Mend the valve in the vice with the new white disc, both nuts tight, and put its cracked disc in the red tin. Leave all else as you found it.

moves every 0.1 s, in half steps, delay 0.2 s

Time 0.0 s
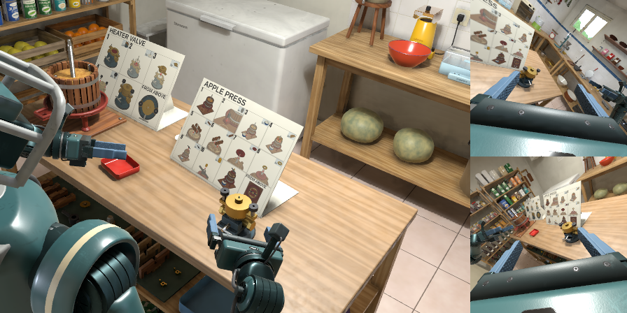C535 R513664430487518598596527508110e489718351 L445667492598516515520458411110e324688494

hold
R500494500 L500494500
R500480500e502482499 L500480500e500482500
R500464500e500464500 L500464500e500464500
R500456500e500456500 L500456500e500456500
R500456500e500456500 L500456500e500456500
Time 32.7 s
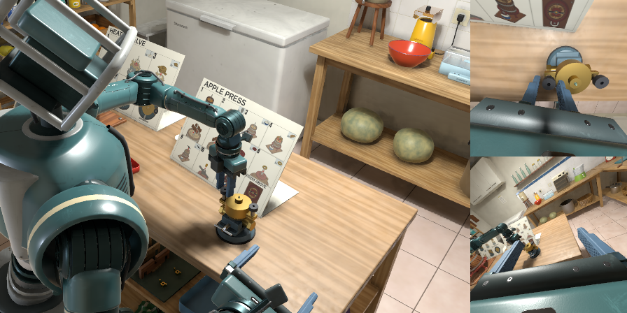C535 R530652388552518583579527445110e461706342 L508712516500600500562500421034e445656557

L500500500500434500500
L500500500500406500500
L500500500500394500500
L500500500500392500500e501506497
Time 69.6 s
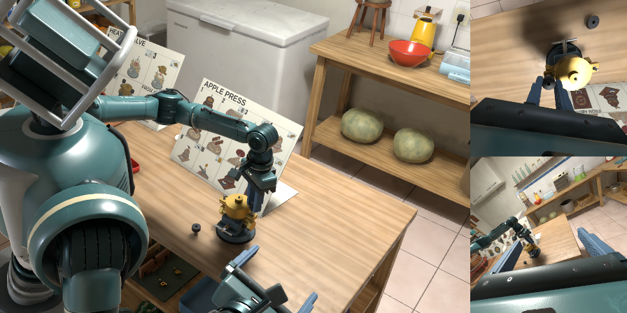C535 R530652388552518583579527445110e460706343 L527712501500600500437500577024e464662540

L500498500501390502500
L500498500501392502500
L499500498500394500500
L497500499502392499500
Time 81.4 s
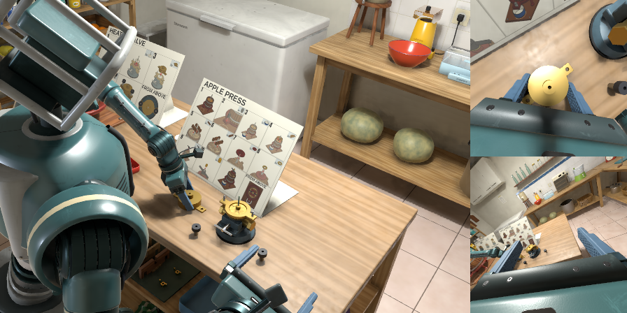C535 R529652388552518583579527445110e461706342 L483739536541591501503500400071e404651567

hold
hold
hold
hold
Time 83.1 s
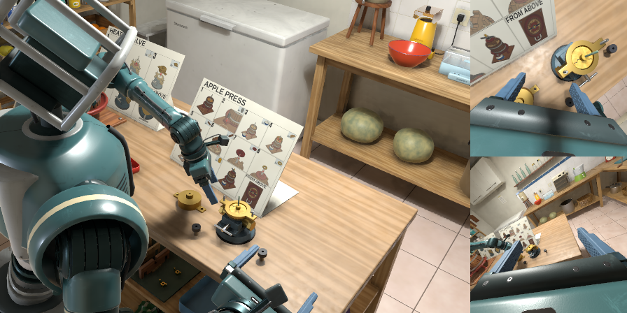C535 R530652388552518583579527445110e461706342 L504715520541591501504500400088e426648565

L556460452e572482473
L544468463
L527480479
L511490492
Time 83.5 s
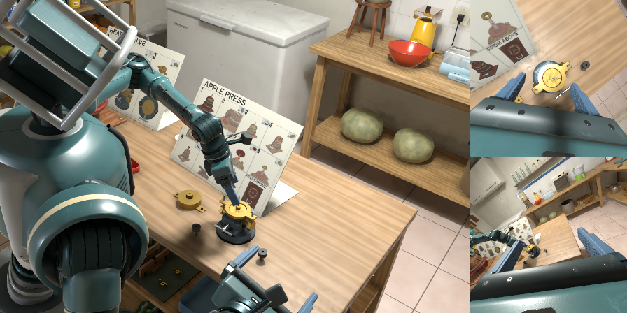C535 R530652388552518583579527445110e461706343 L517707509541591501504500400088e442645560

L502498499
hold
hold
hold
L500524500500502500460
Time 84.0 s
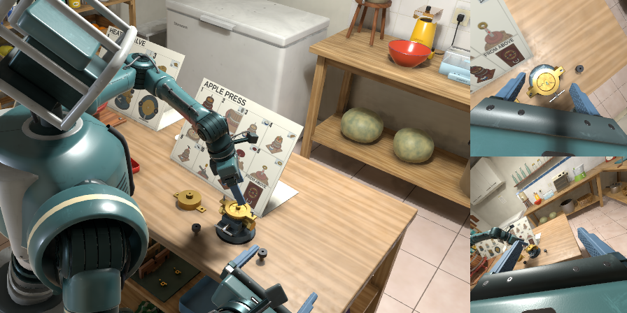C535 R530652388552518583579527445110e461706343 L519706508541591501504500400088e443644559

L500548500500502500460
L500550500500500500460
L500540500
L500520500
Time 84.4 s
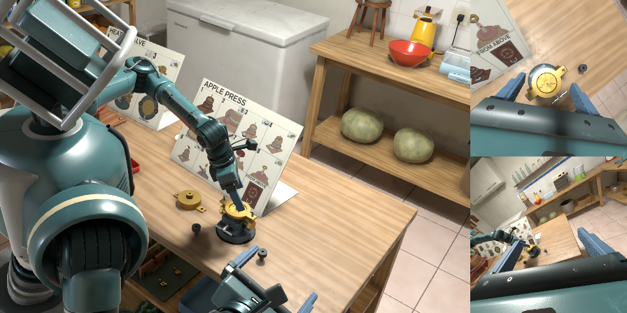C535 R530652388552518583579527445110e461706343 L519714508541591501503500400088e444648559

hold
L500500500500500500460
L500500500500500500460
L500500500500500500460
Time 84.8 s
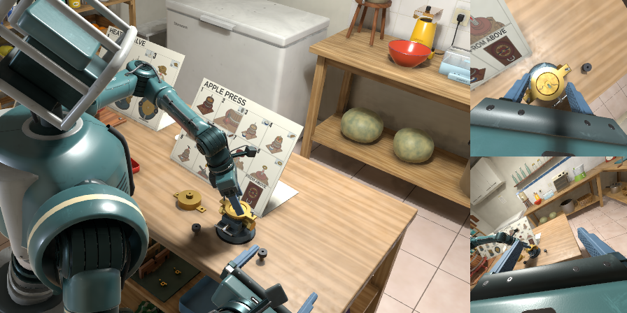C535 R530652388552518583579527445110e461706343 L519716509541591501503500400062e444650559

hold
hold
hold
hold
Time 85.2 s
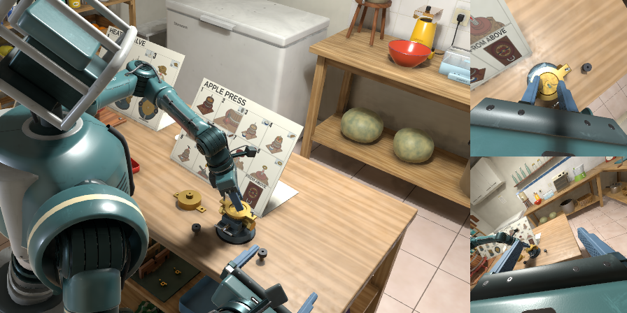C535 R530652388552518583579527445110e461706343 L519716509541591501503500400026e444650559

L500500500500500500478
hold
hold
hold
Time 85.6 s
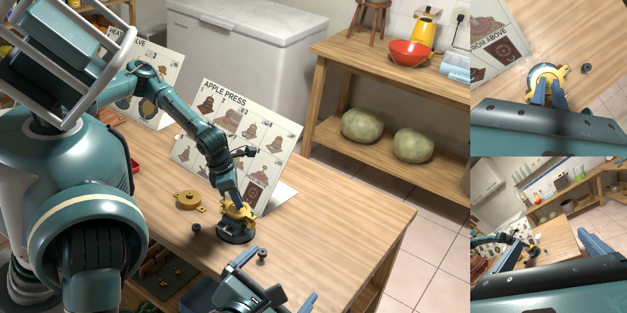C535 R530652388552518583579527445110e461706343 L519716508541591501503500400004e444650559

L500500500
L500486500
L500472500
L502466508500498500500
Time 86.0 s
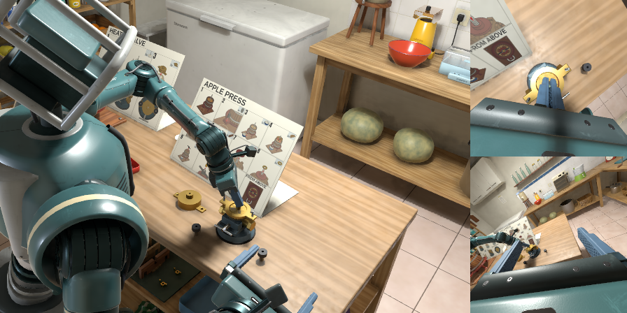C535 R530652388552518583579527445110e461706343 L518715508541591501503500400002e444649559

L498470522501496502500
L482474543501490502500
L462480561499484503500
L440484570499482503500
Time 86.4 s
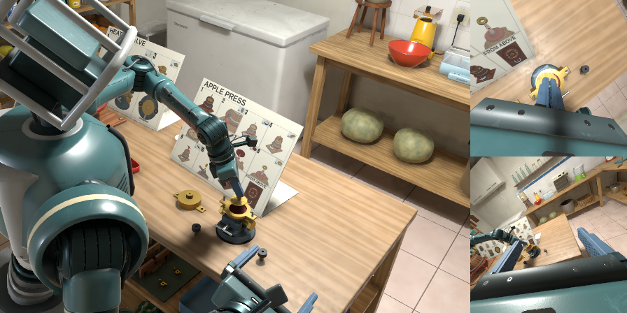C535 R530652388552518583579527445110e461706343 L517708513540591503507500400002e440646561

L425490571499480503500
L417496566499480503500
L414498564499480503500
L412502560501478502500
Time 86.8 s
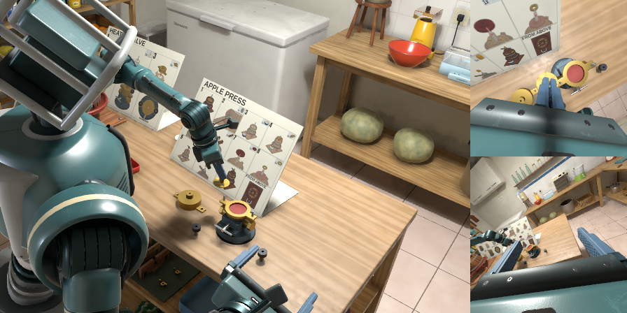C535 R530652388552518583579527445110e461706343 L501706528538592508522499402002e420644567

L411504558501478502500
L410504557501480502500
L409506555501480502500
L409508550499478503500
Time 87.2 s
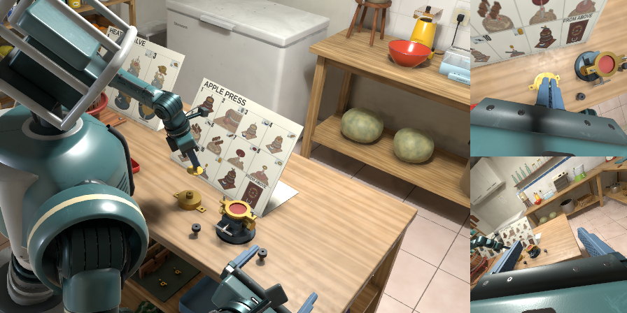C535 R530652388552518583579527445110e461706343 L481706541536592514537500407002e395643566

L408510549501478502500
L405512548500480500500e393490455
L405512548500480500500e394494445
L404514546502478499500e403492436
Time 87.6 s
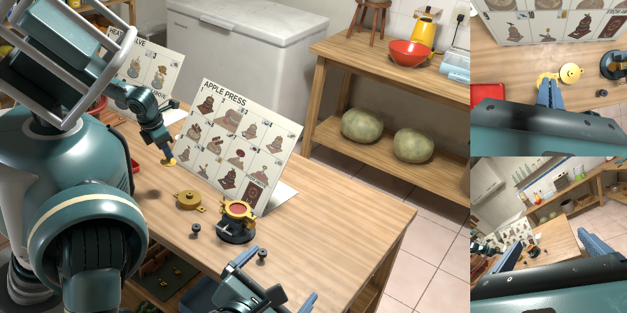C535 R530652388552518583579527445110e461706342 L460708552533592520552500414002e371641558

L404516541502480499500e413486430
L403518540500480500500e423484427
L404520537500478500500e432482427
L407522533502480499500e445480430
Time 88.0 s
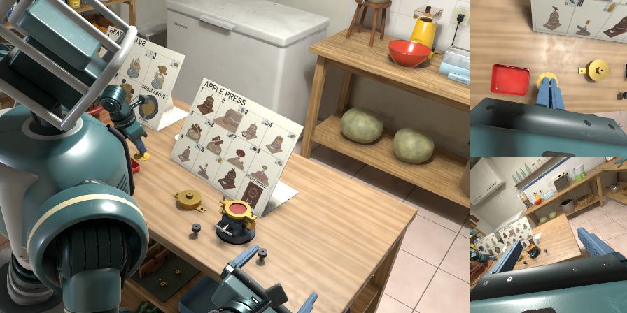C535 R530652388552518583579527445110e460706343 L439712561530592525565500424002e351638542

L410522531504482498500e452484430
L426520523502484499500
L447516515500488500500
L472510508
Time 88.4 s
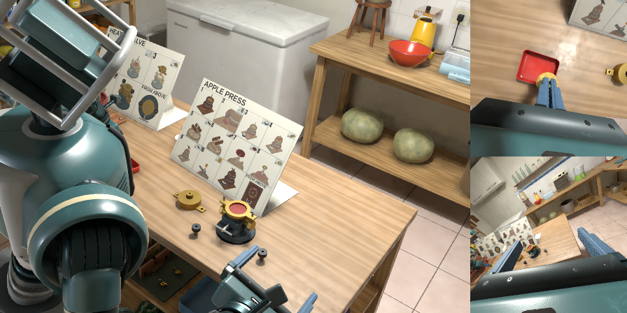C535 R529652388552518583579527445110e461706343 L419716567527591531575500434002e341634528

L492504502500498500500
L500500500
hold
L504502503
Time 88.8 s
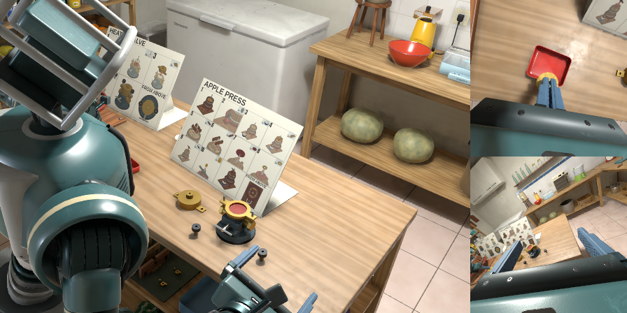C535 R530652388552518583579527445110e461706343 L416718568526591531577500436002e340633525

L511512512
L522524525
L530536536e528528549
L531548538e534536552
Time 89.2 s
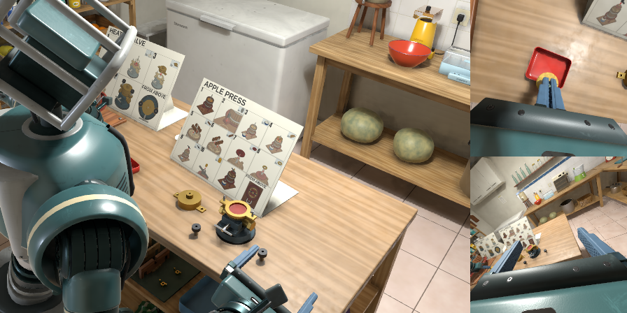C535 R530652388552518583579527445110e461706343 L418720571526591531577500436002e343635530

L519552524
L506546508
L500534500
L499520498
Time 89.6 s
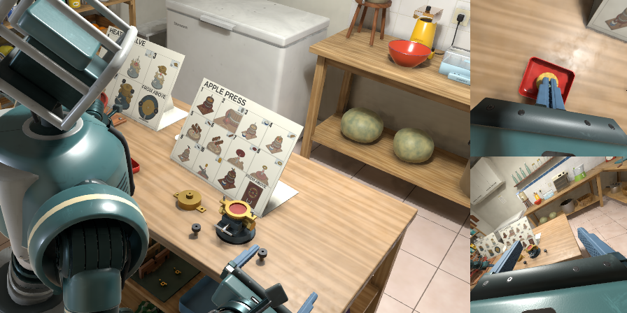C535 R530652388552518583579527445110e461706343 L423731577526591531577500436002e349641539

L500514500
L500510500
L500506500
hold
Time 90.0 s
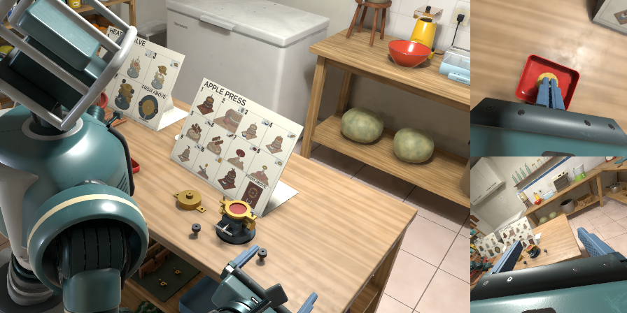C535 R530652388552518583579527445110e461706343 L423735577527591531577500436002e350642541

hold
L499506498500500500531
hold
L498504501
hold
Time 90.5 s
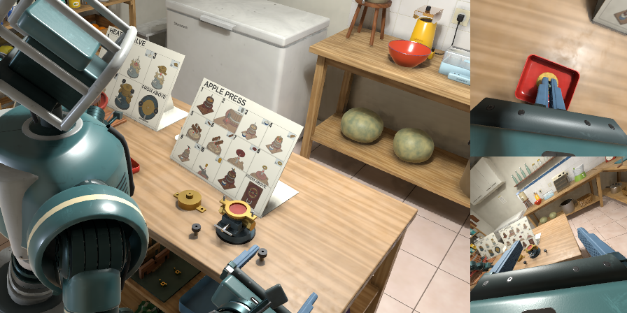C535 R530652388552518583579527445110e461706343 L423735576527591532577499436013e350642541

hold
hold
hold
hold
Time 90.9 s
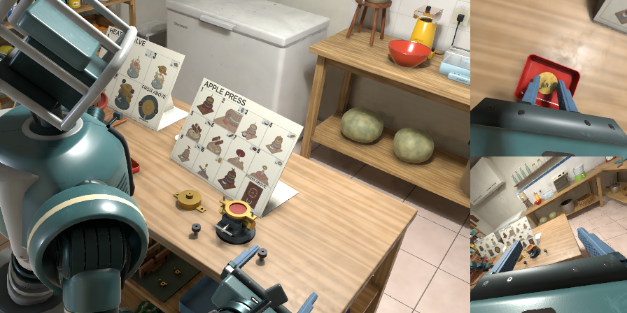C535 R530652388552518583579527445110e461706343 L423735576527591532577500436033e350642541

L500488500e491500491
L500466500e485494485
L504452503e488486486
Re500500500 L511450512e495484496
L529458534e516494517
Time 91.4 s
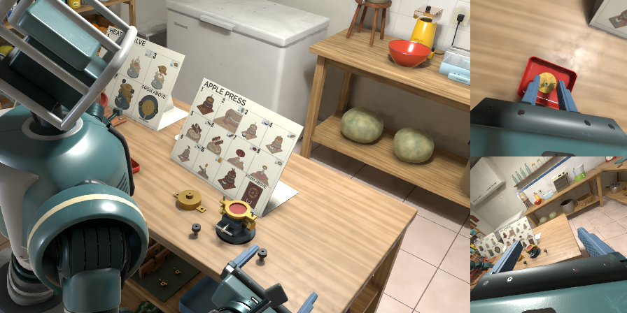C535 R530652388552518583579527445110e460706343 L423729577527591532577500436033e348640538

L551474559500502500500e538506541
L567488575502504499500e559510560
L571498583e569510563
L572500584502502499500e574510558
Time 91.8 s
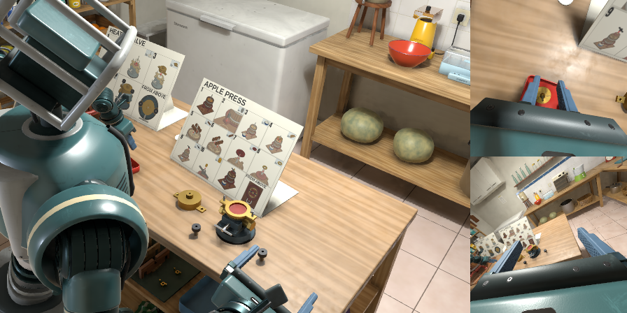C535 R530652388552518583579527445110e461706343 L433723589527591531576500435033e356641546

L571502583
L570504581504502498500
L570504581
L570504581502502499500
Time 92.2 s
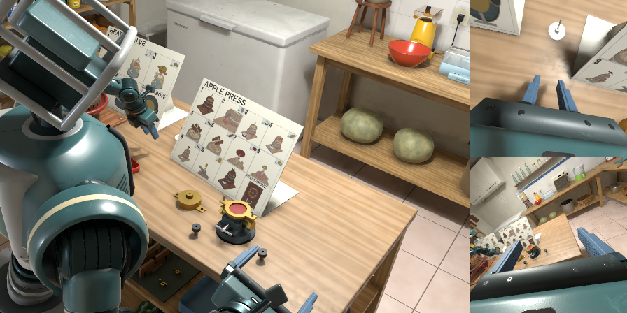C535 R530652388552518583579527445110e461706342 L448723608528590532575500434033e373642559

L568502577
L560500570502502499500
L545500555
L528500535504500498500
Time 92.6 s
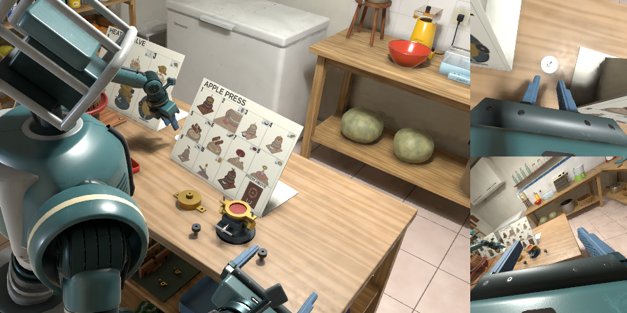C535 R530652388552518583579527445110e461706342 L463724625529590532574500433033e393644566

L510500515
hold
L498500501500500500500
hold
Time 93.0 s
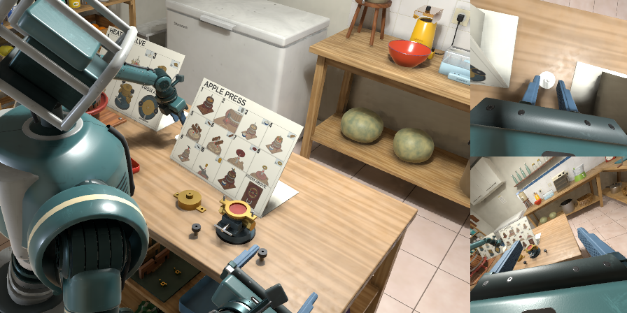C535 R530652388552518583579527445110e461706342 L467724630530589533574500433033e398645567

hold
L505518504500500500486e517500502
L510536506e534508505
L512542505e533514503
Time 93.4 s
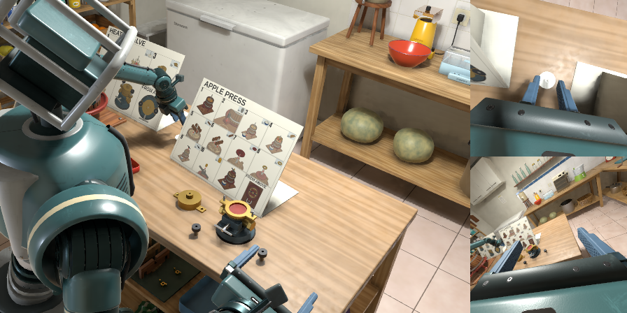C535 R529652388552518583579527445110e461706342 L467725630530590533574500433032e400645567

L503544501
L500536500
L500526500
L500514500
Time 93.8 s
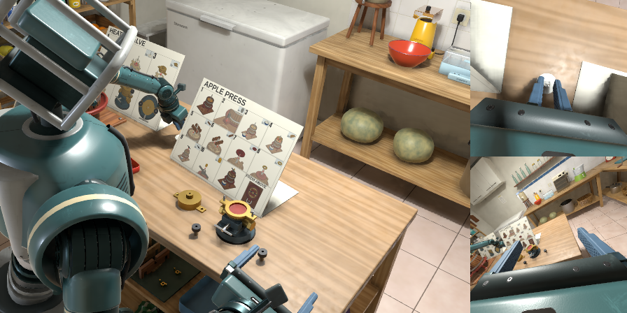C535 R530652388552518583579527445110e461706343 L468734631530590533574500433019e406648567

hold
hold
hold
L500500500500500500480
hold
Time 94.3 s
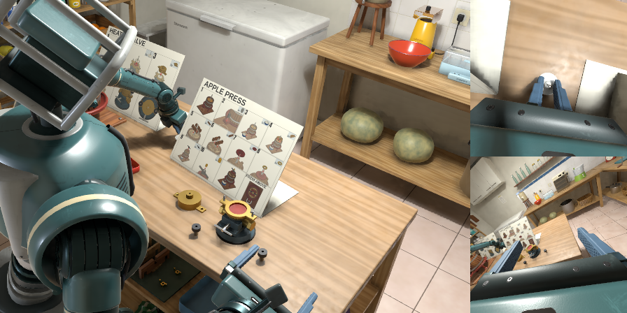C535 R530652388552518583579527445110e461706343 L468736631530590533574500433019e406649567

hold
hold
hold
L500502500
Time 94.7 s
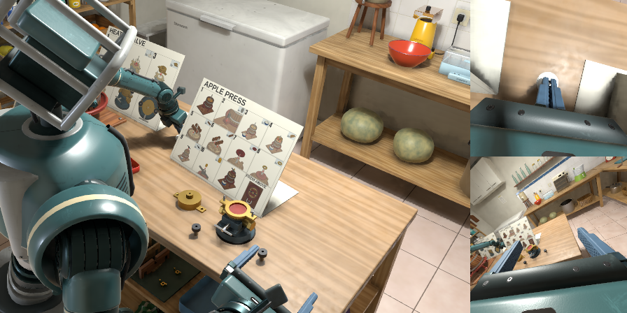C535 R530652388552518583579527445110e461706343 L468736631530589533574500433002e406649567

L500494500
L500478500
L495468498
L484472495498502501500
L464478483498506501500
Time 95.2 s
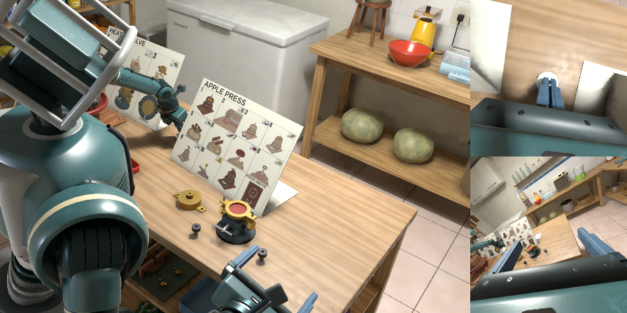C535 R530652388552518583579527445110e461706343 L468732630530590533574500433002e404647567

L441480465498510501500
L430480444499514503500
L437478423499516503500
L453478407498516501500
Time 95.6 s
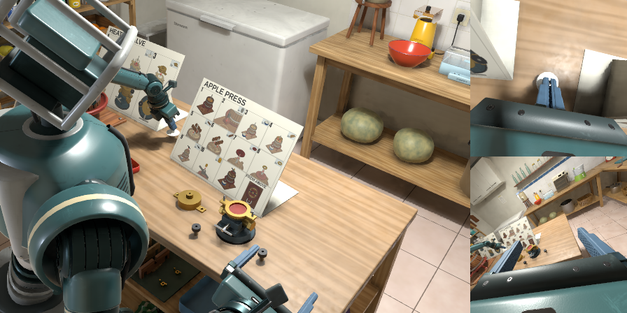C535 R529652388552518583579527445110e461706343 L456727623531590530569501427002e388644565

L468478397498518501500
L485480395498518501500e438496467
L497482391496516502500e454500472
L510482391496516502500e467498481
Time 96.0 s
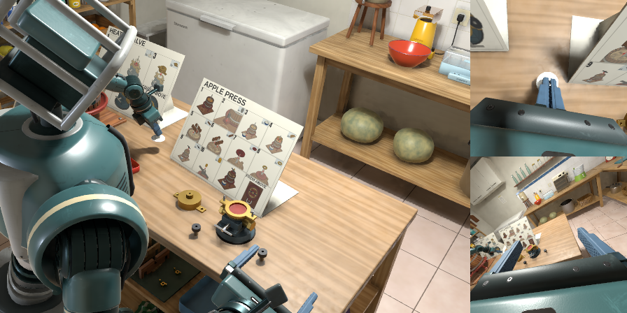C535 R529652388552518583579527445110e461706342 L449722601534590526559501419002e370641557

L520482392498518501500e481498490
L527484393498518501500e494500497
L533484395498516501500e506500506
L538482396498516501500e519502510
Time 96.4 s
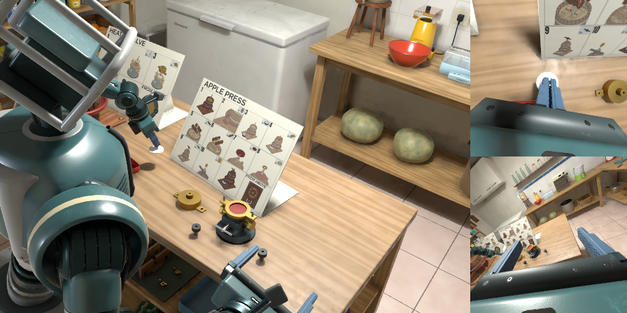C535 R530652388552518583579527445110e461706342 L453718577536591520548501412002e365641554

L544484400500516500500e533502519
L548486402499518498500e548502527
L553484404497518499500e564504532
L559484406500516500500
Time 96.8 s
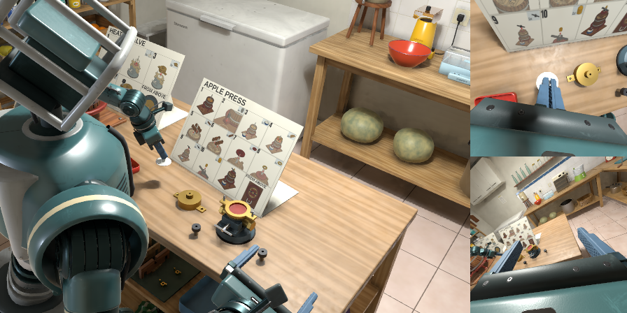C535 R530652388552518583579527445110e461706342 L463714554539591515536500407002e372642558

L562484408500516500500
L567484413499516498500
L572484417499516498500e619498523
L574484418499518498500e625490513
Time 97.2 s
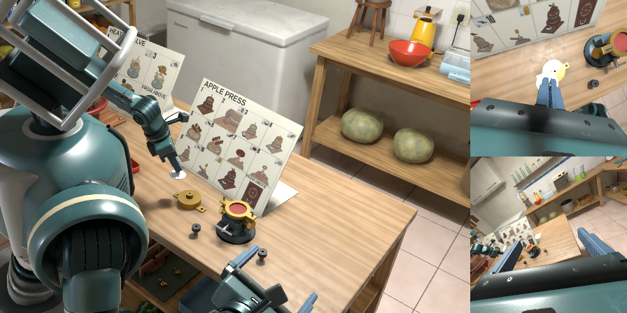C535 R530652388552518583579527445110e461706342 L477710534541591510524500403002e392643566

L579484422501518497500e623496501
L580484428501516497500e616496493
L581484435499516498500
L573486446499514498500
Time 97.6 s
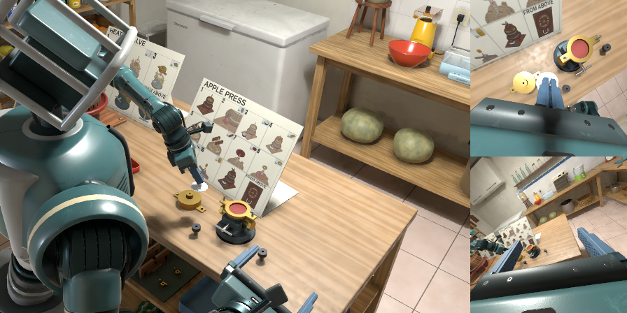C535 R530652388552518583579527445110e461706342 L494707517543590505512500401002e420642567

L557490458501510497500
L539492475501506497500
L517496489499504498500
hold
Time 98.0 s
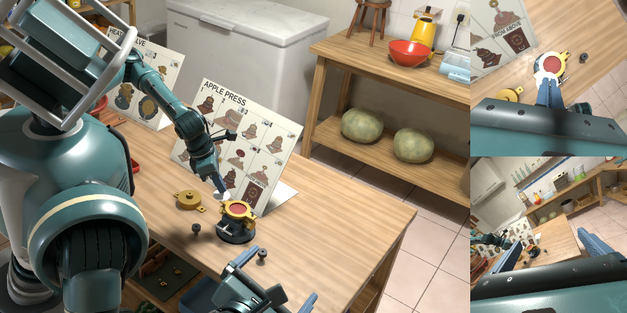C535 R530652388552518583579527445110e461706342 L508705508544590502504500400002e436641563

hold
hold
hold
L514508501
L532514501
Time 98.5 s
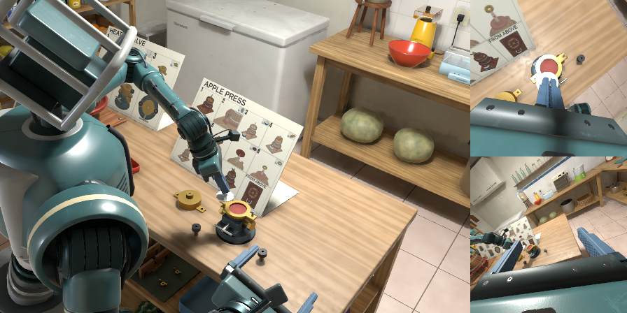C535 R530652388552518583579527445110e461706342 L508705508544590501503500400002e436641563

L543522500
L543528500
L527534499
L509532500
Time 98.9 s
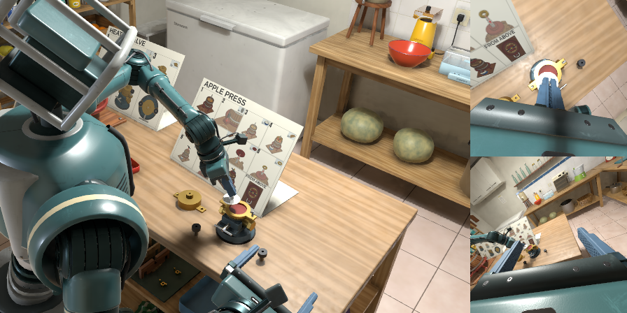C535 R530652388552518583579527445110e461706342 L515709508544590501503500400002e442644560

L500518500
hold
L500500500
hold
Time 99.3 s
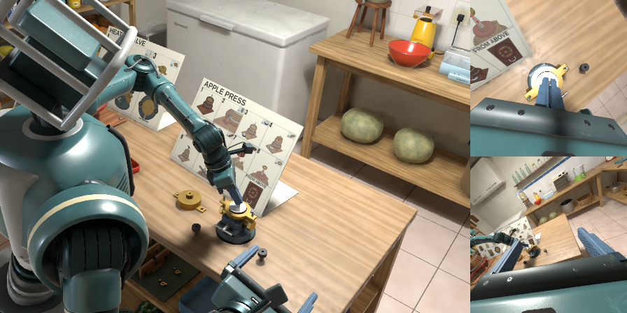C535 R530652388552518583579527445110e461706342 L518714508544590501503500400002e443646559

hold
L500502500
L502506499
L502508499
L501508502
L498508501
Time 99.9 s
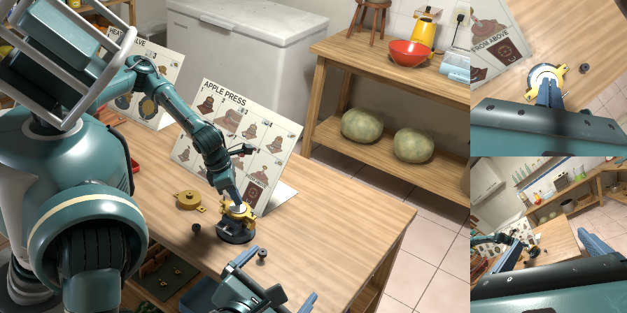C535 R530652388552518583579527445110e461706342 L518715508544590501503500400002e444647559

L498508501
hold
L500504500
hold
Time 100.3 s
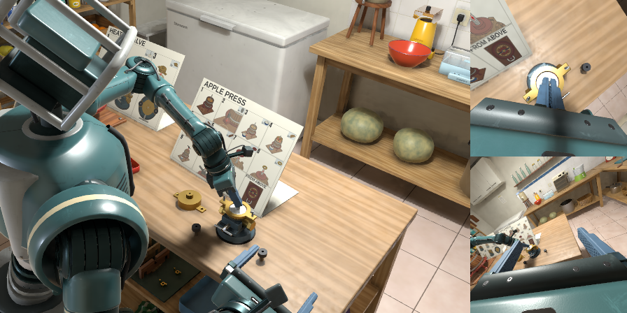C535 R529652388552518583579527445110e461706342 L518716508544590501503500400002e443647559

hold
L500504500501500502540
L500504500501500502540
L500502500500500500540
L500500500500500500540
L500498500500500500540
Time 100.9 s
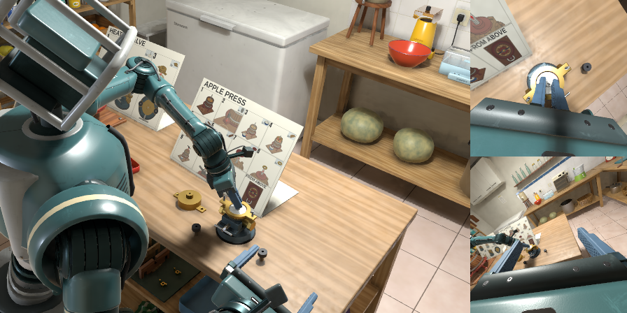C535 R530652388552518583579527445110e461706342 L518717508544590501503500400021e444647559

L500498500500500500540
L500500500500500500540
L500500500500500500535
hold
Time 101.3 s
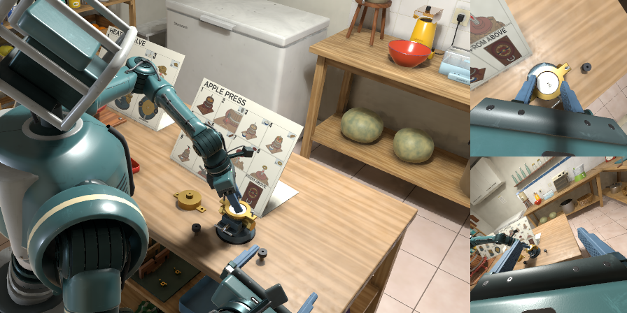C535 R530652388552518583579527445110e461706342 L518716508544590501503500400057e444647559

hold
hold
hold
hold
